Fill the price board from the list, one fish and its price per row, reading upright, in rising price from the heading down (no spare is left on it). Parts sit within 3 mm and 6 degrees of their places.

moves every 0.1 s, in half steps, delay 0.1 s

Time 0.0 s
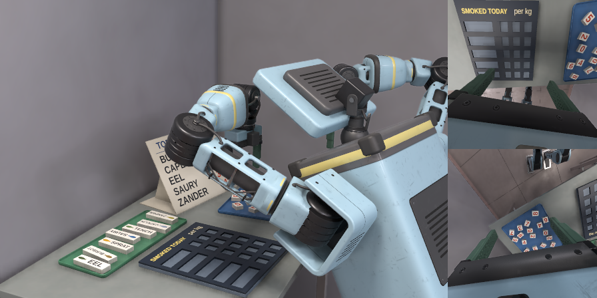C516 R594617668500600500434499425110e671563671 L515625620500600499566501576110e482581551

hold
B500500502
B500499508
B499498516
B499498523
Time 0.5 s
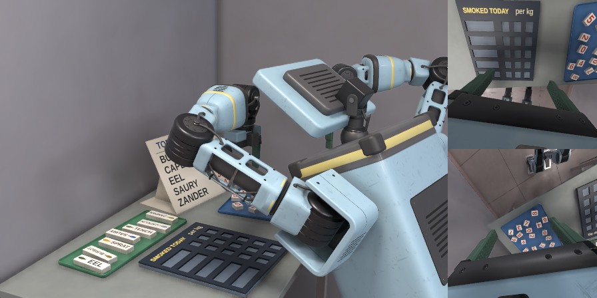C516 R592617668500600500436499423110e669563672 L514625618500600499564501577110e482581548

B499497531
B499496538
B498496545
B498495551
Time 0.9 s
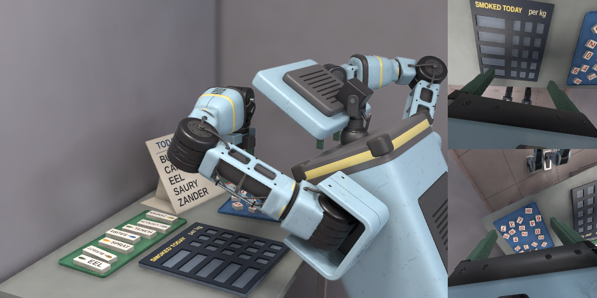C516 R583617667500600499443499418110e661563677 L510625610500600499556501583110e484581540

B498494557
B498494563
B498494568
B498493572
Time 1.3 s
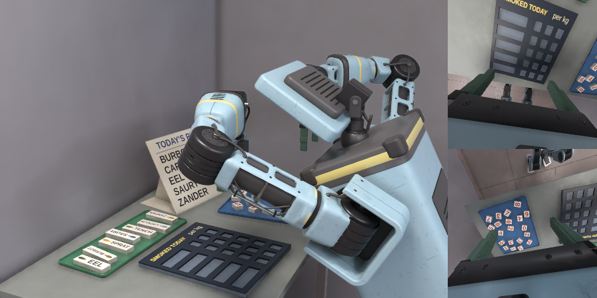C516 R564617661500600499461499408110e636563689 L505625590500600499538501593110e495581515

B497493575
B497492578
B497492580
B498492582
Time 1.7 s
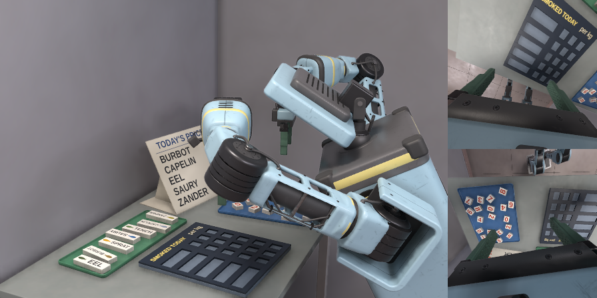C516 R547617652500600500481500402110e616563693 L503625570500600499518501598110e507581497

B498492583
B497492582
B497492581
B498492580
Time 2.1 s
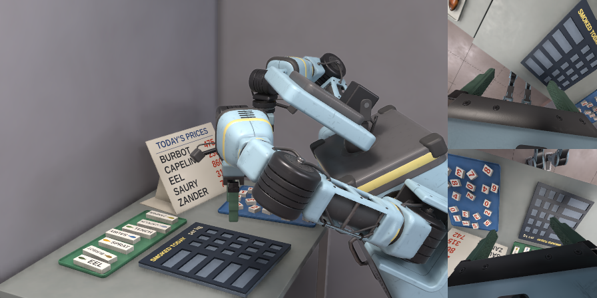C516 R527617635500600500509500400110e578563692 L508625544500600500490501599110e535581472

B498492578
B497493574
B497494570
B498494566
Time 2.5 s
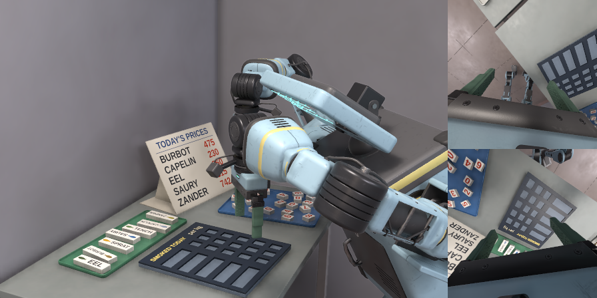C516 R515617617500600500532500405110e551563684 L517625524501600500467501595110e560581460

B498494562
B498494556
B498495550
B499496543
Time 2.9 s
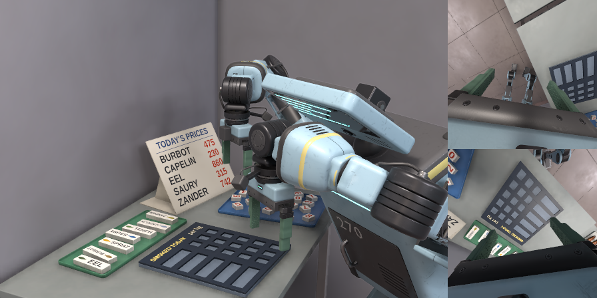C516 R509617601500600500548499412110e533563674 L527625510501600500451501587110e580581455

B499496536
B499497529
B499498522
B499499514
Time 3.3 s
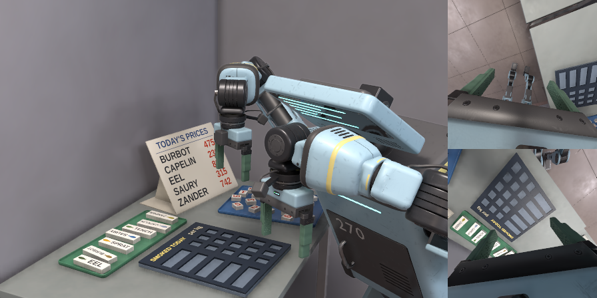C516 R507617593500600500556499417110e524563668 L533625504501600500443501582110e591581454

B500500506
hold
hold
hold
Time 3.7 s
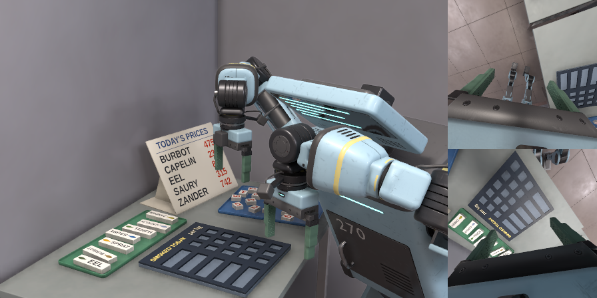C516 R507617591500600500557499418110e523563667 L534625503501600500443501582110e593581454

hold
hold
hold
R489502509500490500460
R477504524500478500460
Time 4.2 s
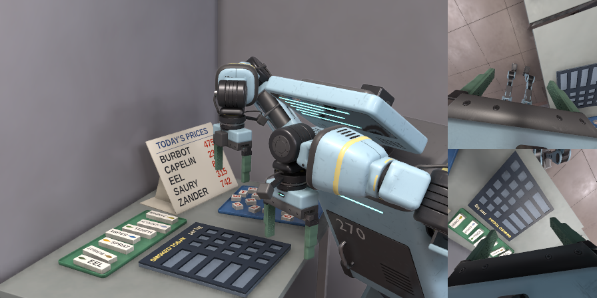C516 R506617592500600500558500418110e522564667 L534625503501600500443501582110e593581454

R461510540500462500460
R448518550500448500460
R437530561500438500460
R429540570502432500500
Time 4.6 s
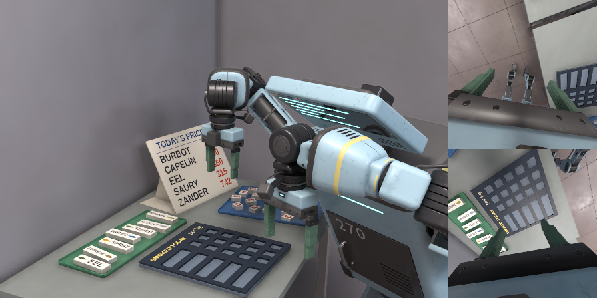C516 R497620601501600499581499441060e517578676 L534625503501600500443501582110e593581454

R427550572502428500500
R427558572502428502500
R427564574502428502500
R427568574502428502500
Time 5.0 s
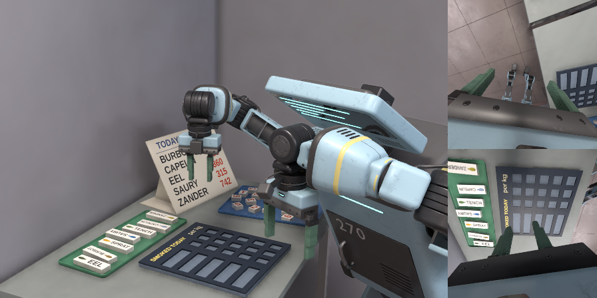C516 R481632616500600499600500491042e512604683 L534625503501600500443501582110e593581454

R427574570502428500500
R428580568502428500500e504600502
R430584568502430502500e513566506
R432586569502432502500e521534512
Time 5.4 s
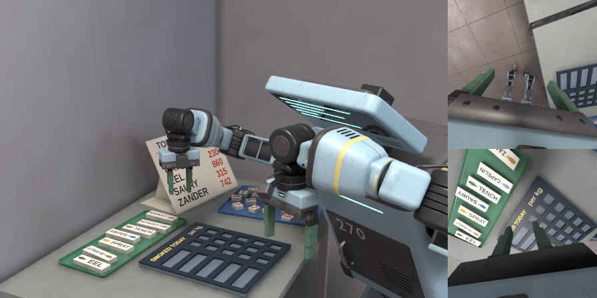C516 R468646629501600499593500537042e512623684 L534625503501600500443501582110e593581454

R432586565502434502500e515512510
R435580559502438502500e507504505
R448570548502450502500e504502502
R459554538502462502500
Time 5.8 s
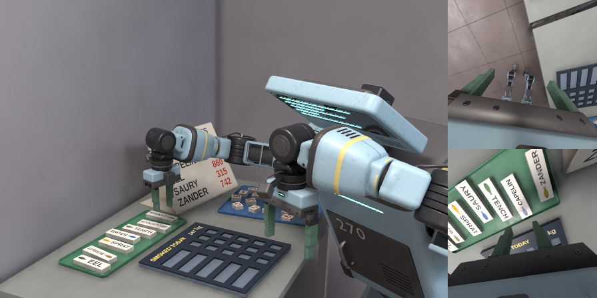C516 R452667645501600500560499580042e515628686 L534625503501600500443501582110e593581454

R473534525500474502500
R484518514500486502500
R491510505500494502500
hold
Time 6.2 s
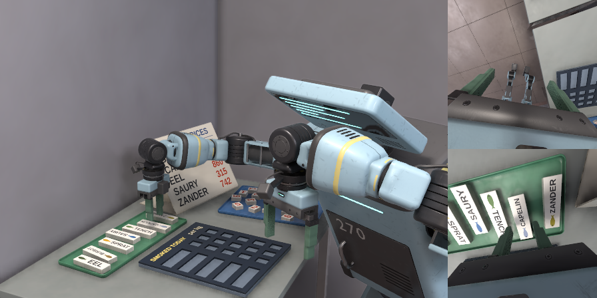C516 R447674650500600500546500589042e515627686 L534625503501600500443501582110e593581454

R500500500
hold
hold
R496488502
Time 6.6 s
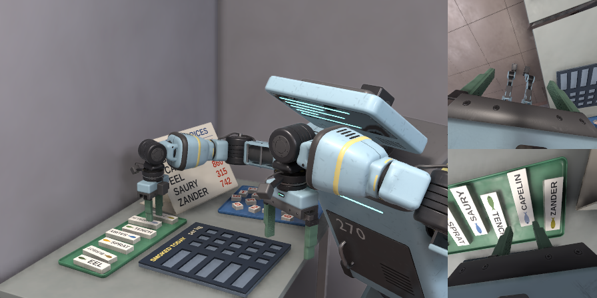C516 R447674650500600500546500589042e515627686 L534625503501600500443501582110e593581454

R490474503
R483454506
R481444510
R483448510
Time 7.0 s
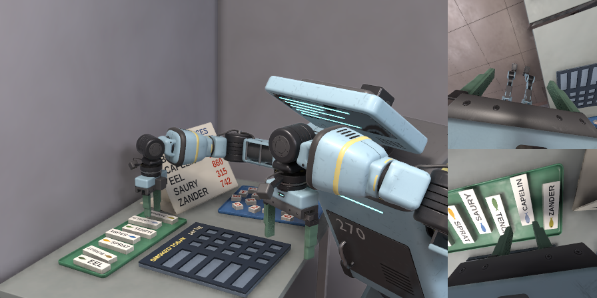C516 R444667651500600500546500589042e512621685 L534625503501600500443501582110e593581454

R485460508
R489474505
R496486502
R498496502
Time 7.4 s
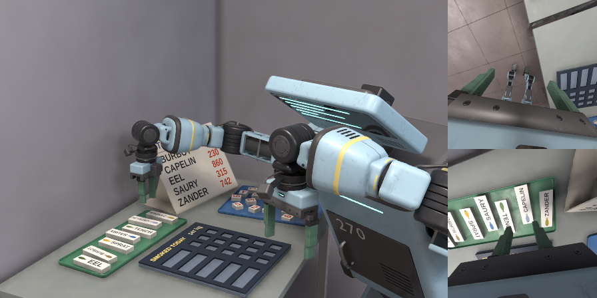C516 R442660652500600500546500589042e511616684 L534625503501600500443501582110e593581454

hold
hold
R500500500
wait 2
R498504504
R495512509
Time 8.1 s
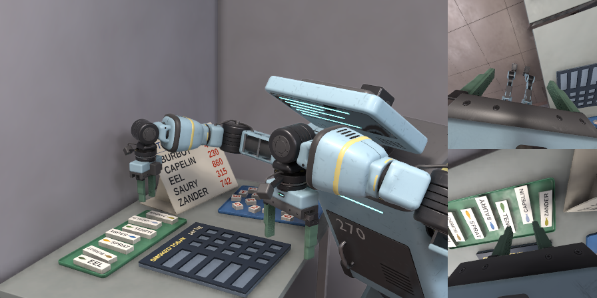C516 R442659653500600500546500589042e511616683 L534625503501600500443501582110e593581454

R490534515502500500500
R488554519
R488560519
R490554515
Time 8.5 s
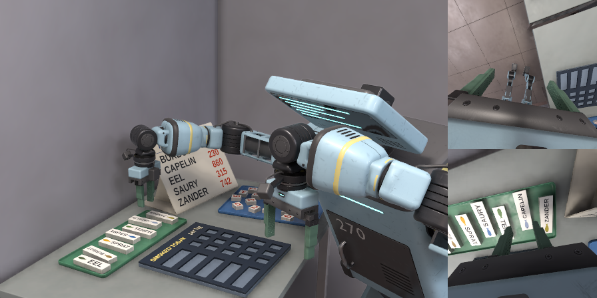C516 R439668656500600501546499589042e511617683 L534625503501600500443501582110e593581454

R495536509
R498520504
R498510502
hold
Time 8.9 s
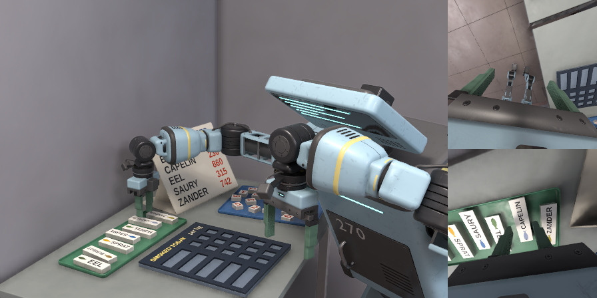C516 R438675658500600501546499589042e511617683 L534625503501600500443501582110e593581454

hold
hold
hold
R500512500
R500524500
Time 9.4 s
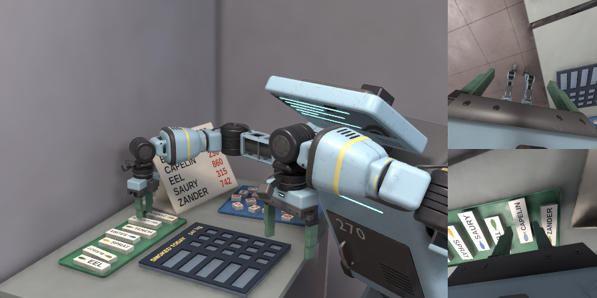C516 R438675658500600501546499589042e511617683 L534625503501600500443501582110e593581454

R500526500
R500522500
R500516500
R500510500
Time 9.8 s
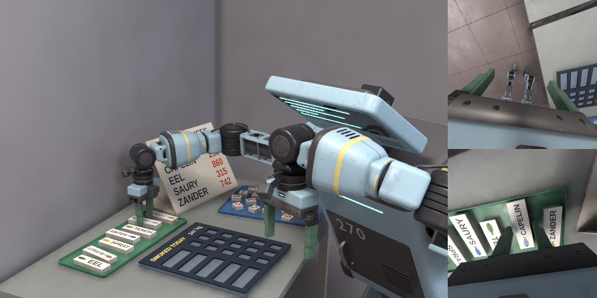C516 R438681658500600501546499589042e510617683 L534625503501600500443501582110e593581454

hold
hold
R500500500500500500486
hold
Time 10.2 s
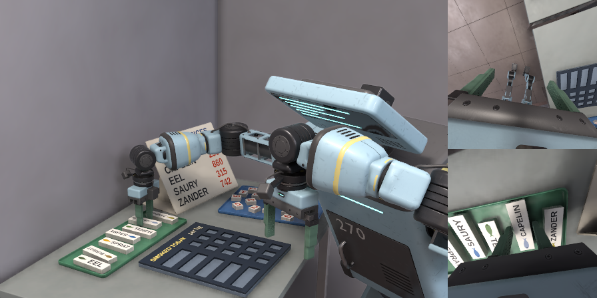C516 R439681658500600501546499589041e510617683 L534625503501600500443501582110e593581454

hold
hold
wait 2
R500480500
R500462496500502500500
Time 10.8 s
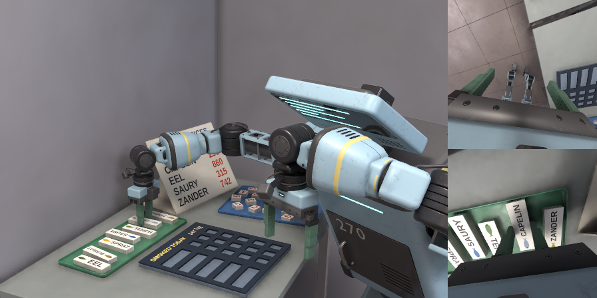C516 R439681658500600501546499589033e511617683 L534625503501600500443501582110e593581454

R508454485500512500500
R516454468500524500500
R527464445498538500500
R537478426498552500500
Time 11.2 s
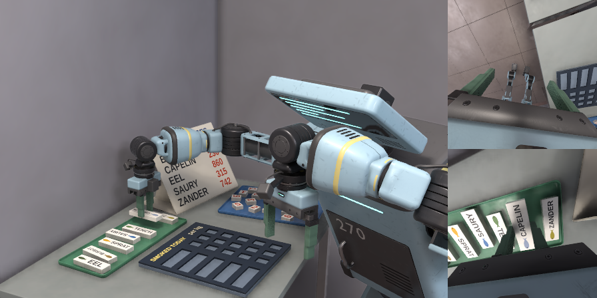C516 R441671653500600501557500582033e511618684 L534625503501600500443501582110e593581454

R543488410500564500500
R547494403500570500500
R548498399498572500500
R548502399498574500500e479446475
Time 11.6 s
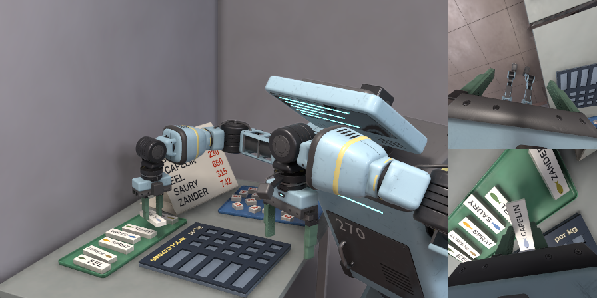C516 R450669633499600501589500546033e509611681 L534625503501600500443501582110e593581454

R550504397498574500500
R551506393498576500500
R548508399498572500500
R543512408498564500500
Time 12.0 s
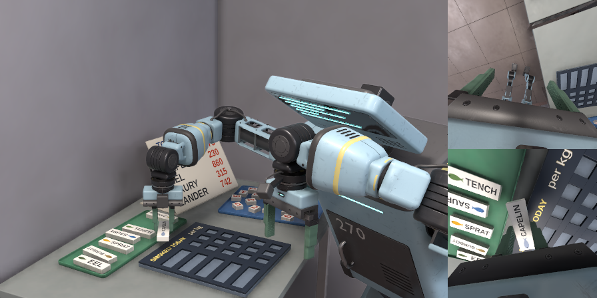C516 R461669611499600501600501492033e502596671 L534625503501600500443501582110e593581454

R535514426496552500500
R527514443496540500500
R519510462498528500500
R509506477500516500500
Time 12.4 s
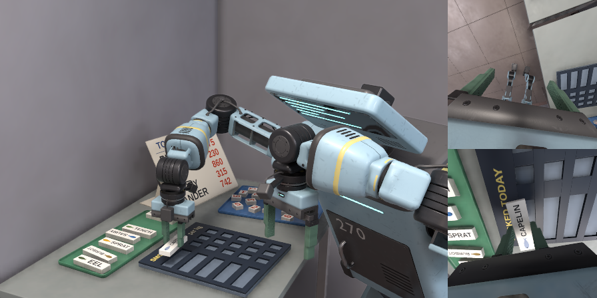C516 R467671597500600500591501460033e498590663 L534625503501600500443501582110e593581454

R503504490
R500502498500502500500
hold
hold
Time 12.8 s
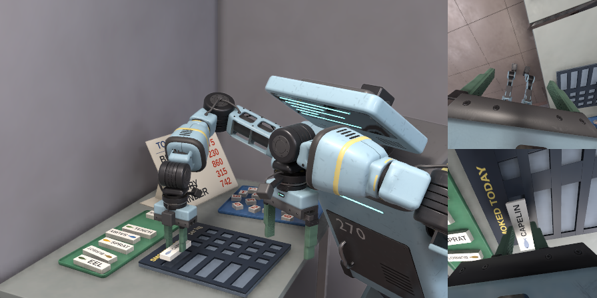C516 R469672594500600500588501453033e497589660 L534625503501600500443501582110e593581454

hold
R500504502
R502508504500502500500
R502512504
R502514504
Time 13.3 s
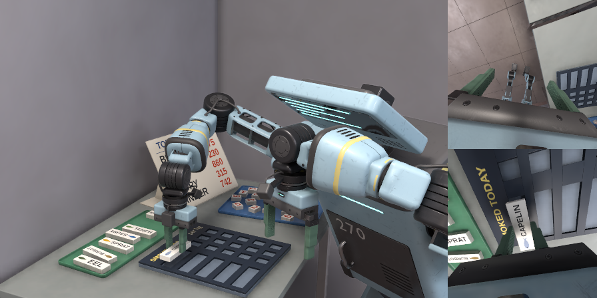C516 R469674595500600501588501452033e497590660 L534625503501600500443501582110e593581454

R502516502
R500514500
R500512500500502500500
R500512500
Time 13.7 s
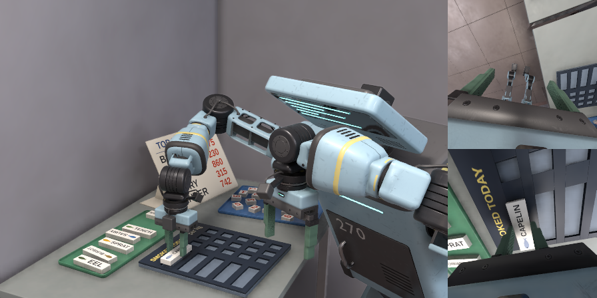C516 R469676595500600500588501452033e496590660 L534625503501600500443501582110e593581454

R500510500
R500508500
hold
hold
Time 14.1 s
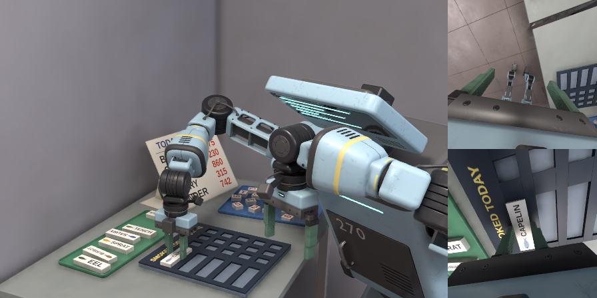C516 R469679595500600501587500451033e496591659 L534625503501600500443501582110e593581454

R500502500498500500510
R500502500498500500507
hold
hold
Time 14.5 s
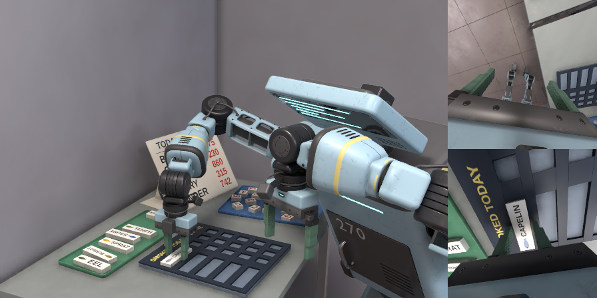C516 R469679595500600500587500451040e496591659 L534625503501600500443501582110e593581454

hold
hold
R500484502
R498470504500498500500
R489462511500486500500
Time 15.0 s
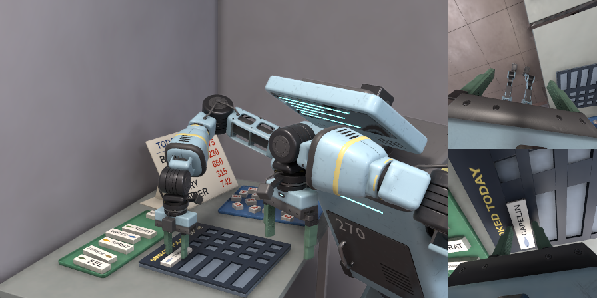C516 R469676596500600500588500452040e497590661 L534625503501600500443501582110e593581454

R473462521502472500500
R453472539500454500500
R435482553500438500500
R429490560500428500500
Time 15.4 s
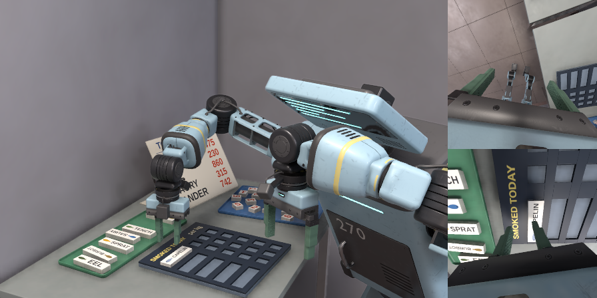C516 R459669604500600500598500483040e499593666 L534625503501600500443501582110e593581454

R427494560502424500500
R424500562502424500500
R424504562500424502500
R426508562500424502500
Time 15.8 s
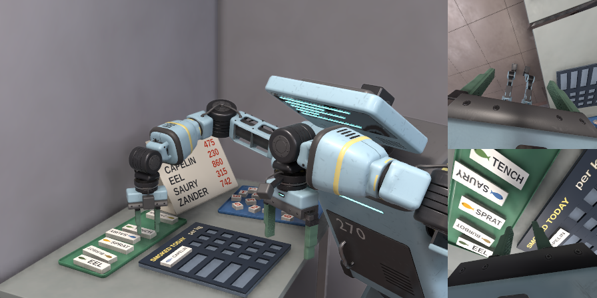C516 R443669617500600499592500538040e499597667 L534625503501600500443501582110e593581454

R427514560502424502500
R431518554502428502500
R445520544500442500500
R458518531500458500500
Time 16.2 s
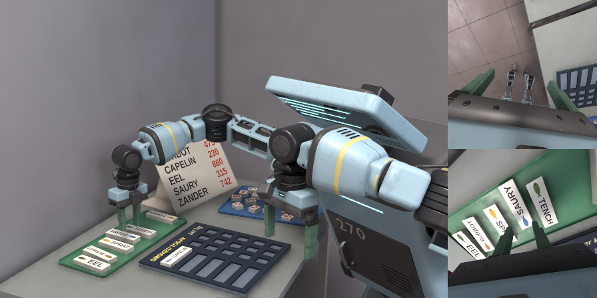C516 R429673629500600499562500579040e495599663 L534625503501600500443501582110e593581454

R474514519500472502500
R487510511500486502500
hold
R498500500502498500500
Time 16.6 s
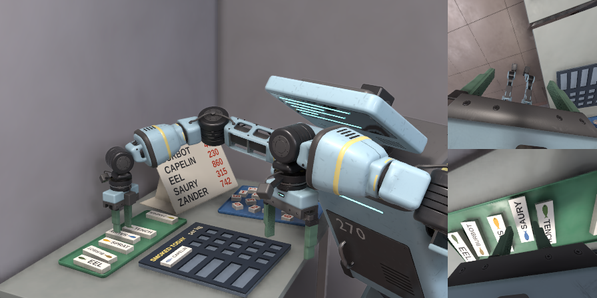C516 R425675632500600499551501586040e494600661 L534625503501600500443501582110e593581454

R500500500
R500500500500500500500
hold
R500500500
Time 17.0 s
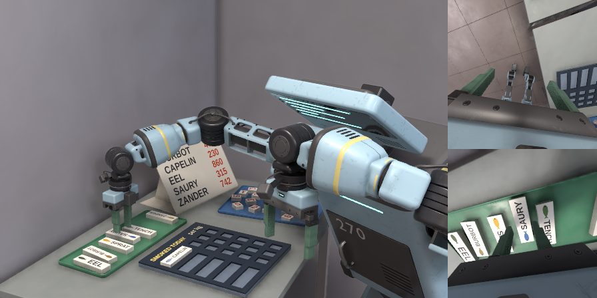C516 R425675632500600500551500586040e494600661 L534625503501600500443501582110e593581454

hold
hold
R500512502
R500522504
R500526504
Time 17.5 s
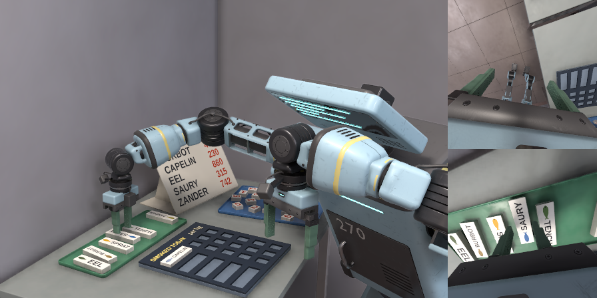C516 R425677633500600500551500586040e494601661 L534625503501600500443501582110e593581454

R500520502
R500514500
R500508500
hold
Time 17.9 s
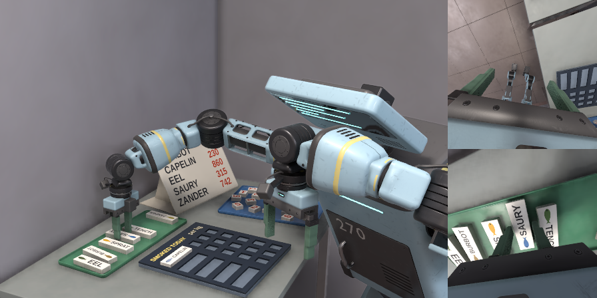C516 R425681633500600500551500586040e493602660 L534625503501600500443501582110e593581454

R500502500
R500502500500500500487
hold
hold
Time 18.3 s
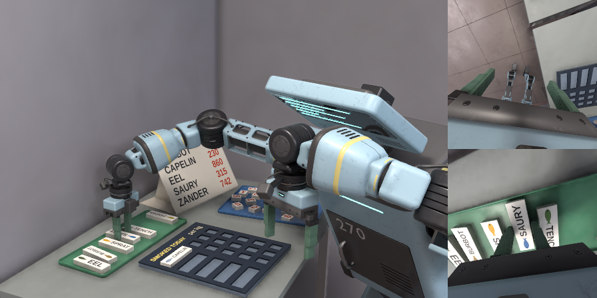C516 R425681633500600500551500586033e493602660 L534625503501600500443501582110e593581454

hold
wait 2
R500480500
R502460498500502500500
R513452489500510500500
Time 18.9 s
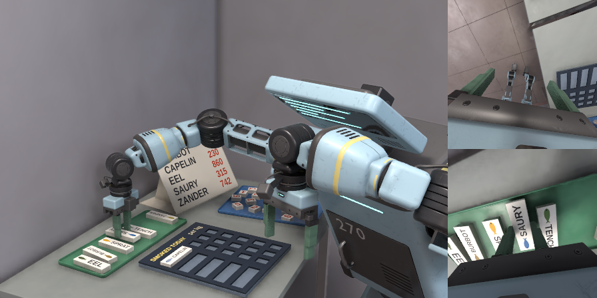C516 R425677633500600500551500586033e494601661 L534625503501600500443501582110e593581454

R529454479500522500500
R549464463500538500500
R566476449500552498500
R580488439500562498500
